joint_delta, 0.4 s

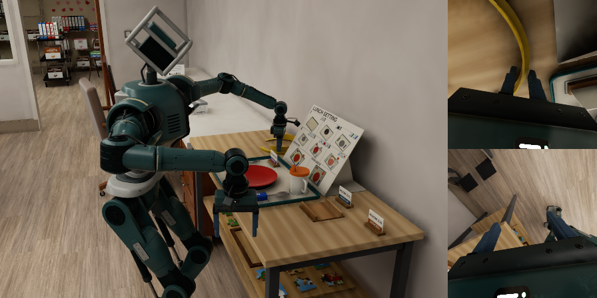R joints 105 73 -110 94 -86 84 -84, 444 -435 947, 0 0 -100, -97 -25 0, 92. L joints 95 71 -122 69 102 -66 -5, 439 559 830, 0 0 -100, 0 -100 0, 24. Torso joints 386. Base. Camera 668 -1397 1562, -24 91 -35, 97 25 -1

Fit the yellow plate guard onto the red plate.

L499500500500500501499476
